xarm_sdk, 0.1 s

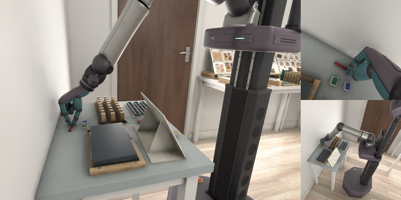R 667 -179 18, 0 0 -100, 94 -34 0, 0, tips 15 40 125, 16 53 126, 6 43 68, -10 40 60, -21 40 55. Base. Camera 774 505 300, -52 -81 -28, -85 53 5
arm.set_servo_cartesian([666.9, -179.3, 17.7, 180.0, 0.0, 69.8])
arm.set_gripper_position(0)
arm.move_thumb(15.3, 39.6, 124.5)
arm.move_index(16.4, 52.8, 125.8)
arm.move_middle(6.3, 43.3, 68.1)
arm.move_ring(-9.9, 40.3, 60.2)
arm.move_little(-21.4, 40.1, 54.7)
base.move(0.0, 0.0, 0.0)

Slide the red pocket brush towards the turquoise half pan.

arm.set_servo_cartesian([654.7, -197.8, 15.0, 180.0, 0.0, 69.3])
arm.move_thumb(16.1, 47.0, 122.4)
arm.move_index(17.4, 45.3, 123.3)
arm.move_middle(6.3, 43.3, 65.8)
arm.move_ring(-10.0, 41.4, 58.0)
arm.move_little(-21.4, 41.0, 53.3)
base.move(0.0, 0.1, 0.0)
